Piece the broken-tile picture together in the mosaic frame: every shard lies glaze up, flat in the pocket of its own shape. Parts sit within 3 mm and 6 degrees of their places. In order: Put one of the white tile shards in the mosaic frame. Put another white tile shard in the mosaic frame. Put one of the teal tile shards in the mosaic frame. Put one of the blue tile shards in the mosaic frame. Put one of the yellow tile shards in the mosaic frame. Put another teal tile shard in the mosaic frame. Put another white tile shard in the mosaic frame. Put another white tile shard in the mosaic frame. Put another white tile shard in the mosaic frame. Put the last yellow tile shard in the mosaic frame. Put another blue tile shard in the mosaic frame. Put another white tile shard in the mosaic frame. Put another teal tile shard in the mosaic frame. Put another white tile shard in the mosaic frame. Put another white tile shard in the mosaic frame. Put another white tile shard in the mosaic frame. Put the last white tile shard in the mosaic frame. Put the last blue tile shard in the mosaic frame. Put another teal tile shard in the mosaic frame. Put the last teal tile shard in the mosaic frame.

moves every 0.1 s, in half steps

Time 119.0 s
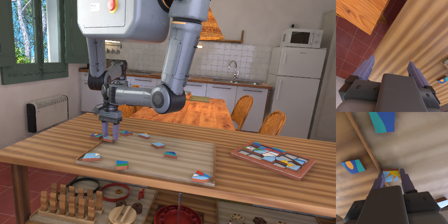C514 R441599508500600500593500462045e503537443 L430577620500600500526500403094e422536530

R526468495
R547472489500504500500
R565480486500506500500
R585488483500506500500
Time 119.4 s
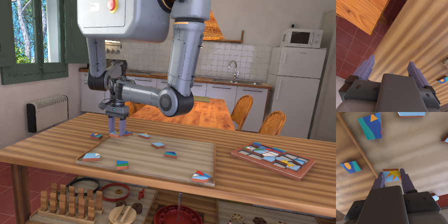C514 R450593506500600501591500459045e510538438 L430577620500600500526500403094e422536531

R597494480498506501500
R602498476499508498500
R600500477499506498500
R603500478500506500500
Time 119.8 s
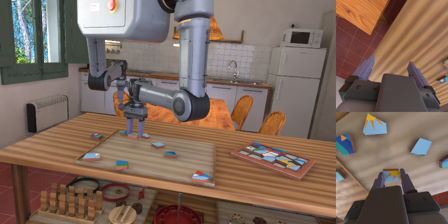C514 R473592502500600500589500455045e521538425 L430577620500600500526500403094e422536531

R601500479500506500500
R600500477499506498500
R601500479499506498500
R601502479500506500500
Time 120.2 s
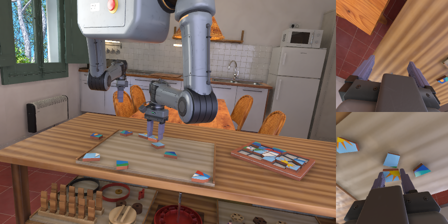C514 R493592497500600500587500451045e523535411 L430577620500600500526500403094e422536531

R601502479500506500500
R601500479499506498500
R602500481501506497500
R602500481502508499500
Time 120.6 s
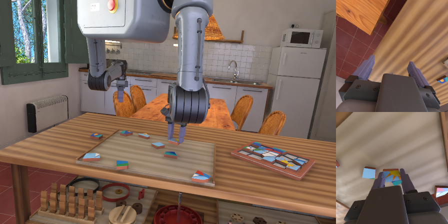C514 R518592492500600500585500447045e514533402 L430577620500600500526500403094e422536530

R601500479500508500500
R602500481499506498500
R602500481499506498500
R602500481499506498500
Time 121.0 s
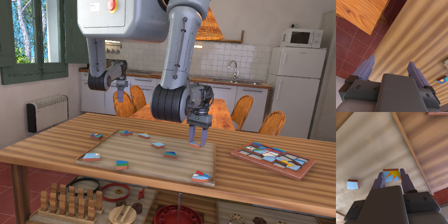C514 R541592487500600500582500442045e503533406 L430577620500600500526500403094e422536530

R600502482500506500500
R602500481500506500500
R602500481500506500500
R602500481499506498500
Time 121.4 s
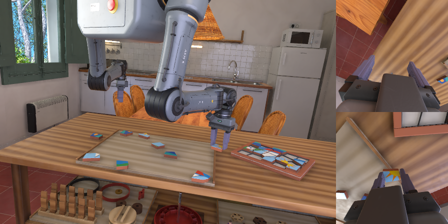C514 R564592482499600500579501439045e501536418 L430577620500600500526500403094e422536530

R602500481499508498500
R602500481500506500500
R602498481500506500500
R602500481499506498500
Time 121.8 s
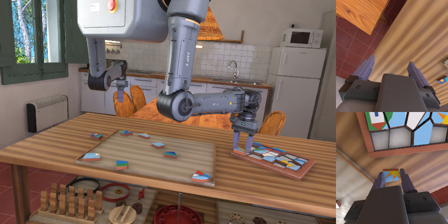C514 R586592478499600500576501435045e510538429 L430577620500600500526500403094e422536530

R603502478499506498500
R603502478500506500500
R601504479500506500500
R589506481499506498500
